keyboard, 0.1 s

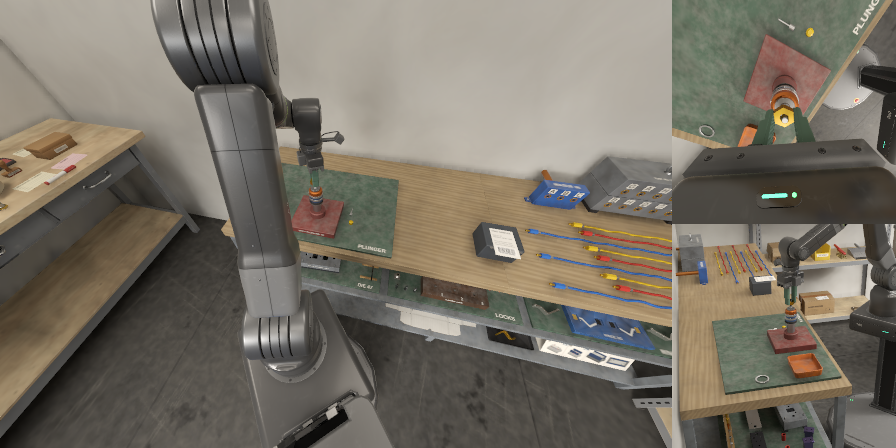R -74 501 605, 0 100 0, 30 0 -95, 26. Base. Camera 708, 0 77 63, 100 0 0

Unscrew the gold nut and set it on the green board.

> d2 r17 s1 x4
